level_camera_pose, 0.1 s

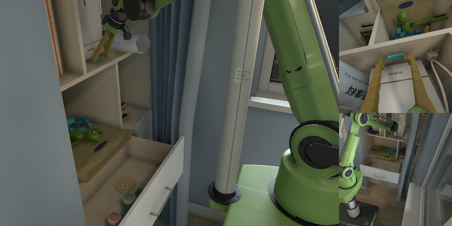R -288 338 1150, -49 85 20, -38 0 -93, 70. Camera 950, 0 47 88, 100 -1 0
R428584537451585520462500407070

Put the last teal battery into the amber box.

R427586537452585520461500408070
